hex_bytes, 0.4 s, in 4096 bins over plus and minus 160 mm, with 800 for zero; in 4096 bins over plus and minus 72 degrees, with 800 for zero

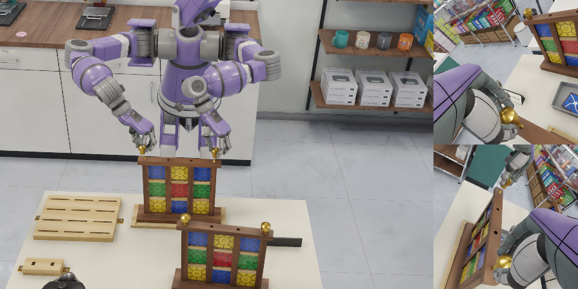R -197 1049 1449, 0 100 1, 95 0 -31, 19, tips 16 30 124, 23 62 125, 6 66 125, -10 43 56. L 43 1053 1444, 0 100 0, -81 0 59, 20, tips 15 -30 124, 24 -65 126, 6 -64 125, -11 -43 56. Base. Camera 1367, 3 58 81, 100 -5 0

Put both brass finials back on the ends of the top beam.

7EC85987D7FD7F57C5F4980080080080080080080080080080080080081A8088398028067E9F13800800800800800800800800800800800800800800800
